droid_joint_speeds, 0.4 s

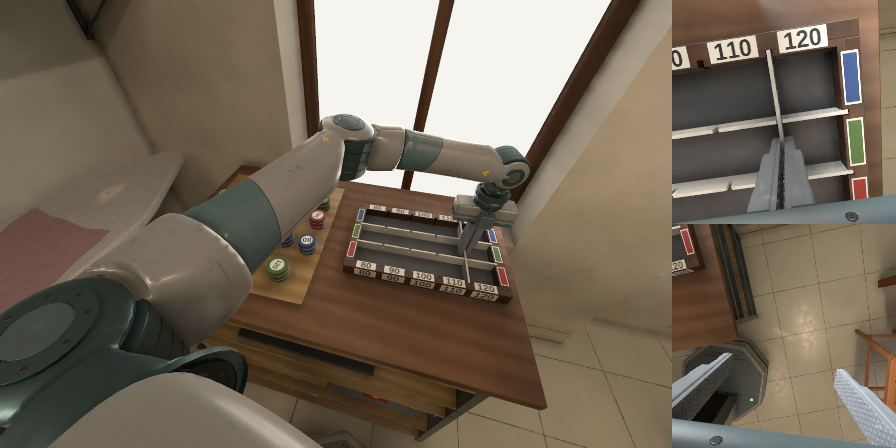R joints -25 130 34 120 -57 75 -134, 473 -340 283, 0 0 -100, 0 -100 0, 128. L joints 89 11 -99 69 -88 80 -101, 707 27 32, 0 0 -100, 36 -93 0, 3. Torso joints 649. Base. Head 35 43. Camera 123 45 578, 59 42 -69, 57 -82 0

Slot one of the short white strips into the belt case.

[0.00, 0.00, 0.00, 0.00, 0.00, 0.00, 0.00, 0.00, -0.01, -0.01, 0.00, -0.02, 0.01, 0.00, -0.01, 0.84, 0.000, 0.000, 0.000, 0.000, 0.00, 0.00]
